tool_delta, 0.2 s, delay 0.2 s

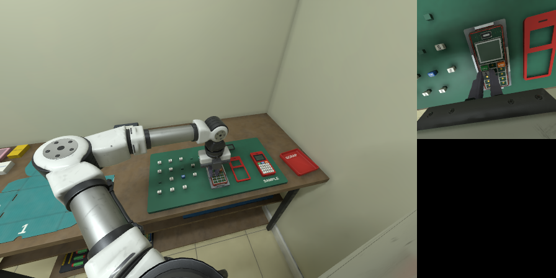R 21 525 394, 0 100 -1, 97 0 23, 14. Base. Camera 568, 0 66 76, 100 0 0

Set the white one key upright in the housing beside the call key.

R500500500500500500515 B500500500
